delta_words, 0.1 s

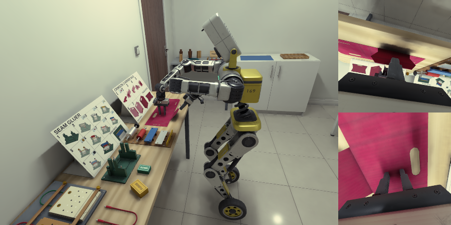R -102 694 1272, 0 100 0, -97 0 26, 29. L 44 630 1216, -62 76 16, -25 0 -97, 0. Base. Camera 707, -3 48 88, 100 7 0

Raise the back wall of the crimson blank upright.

R right 3 down 6 tipaway 0 open 1 L left 23 up 12 away 6 B500500500
